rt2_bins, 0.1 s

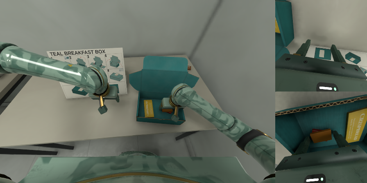R 393 -184 32, 16 2 -99, 0 100 2, 79. L 398 144 126, 20 0 -98, 0 100 0, 69. Base. Head 0 54. Camera 152 0 550, 58 0 -81, 0 -100 0

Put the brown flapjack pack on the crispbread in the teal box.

0 127 128 143 128 128 128 72 128 128 128 128 128 128 94 128 128 128 128 128
